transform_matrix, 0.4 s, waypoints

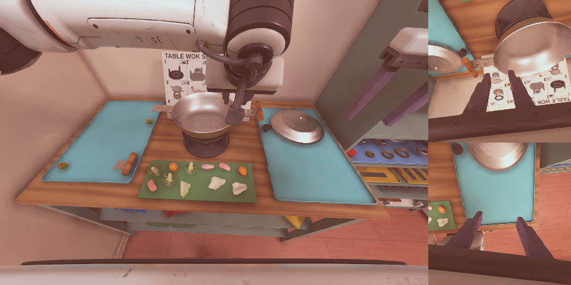R 419 -380 268, 0 0 -100, -27 -96 0, 74. L 497 -60 264, 64 -6 -76, 9 100 -1, 38. Base. Head 0 50. Camera 147 0 494, 64 0 -77, 0 -100 0
right matrix: 0.963 -0.268 0.001 0.419 -0.268 -0.963 0.001 -0.380 0.001 -0.002 -1.000 0.268; gripper: 0.074
left matrix: -0.760 0.091 0.644 0.497 0.066 0.996 -0.063 -0.060 -0.647 -0.006 -0.763 0.264; gripper: 0.038
base: 0.000 0.000 0.000
head: -0.001 0.873

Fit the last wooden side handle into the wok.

right matrix: 0.963 -0.268 0.002 0.419 -0.268 -0.963 0.000 -0.381 0.002 0.000 -1.000 0.268
left matrix: -0.722 0.383 0.576 0.452 0.435 0.899 -0.053 0.074 -0.538 0.212 -0.816 0.207
